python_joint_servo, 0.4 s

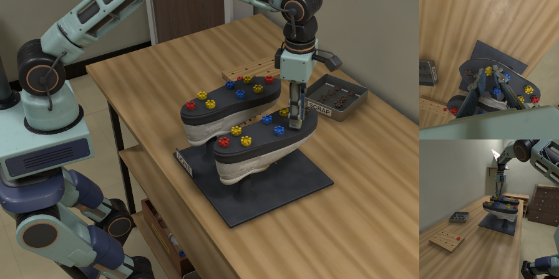R joints 5 52 -57 65 42 82 -12, 546 -323 220, 0 1 -100, -68 -73 -1, 22. Torso joints 342. Base. Camera -14 -1314 1044, 26 74 -62, 93 -37 -6
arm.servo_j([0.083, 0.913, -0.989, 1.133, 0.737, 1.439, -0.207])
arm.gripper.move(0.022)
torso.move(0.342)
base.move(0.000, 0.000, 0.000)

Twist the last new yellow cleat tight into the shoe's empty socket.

arm.servo_j([0.027, 0.985, -1.154, 1.144, 0.878, 1.491, 0.617])
arm.gripper.move(0.000)
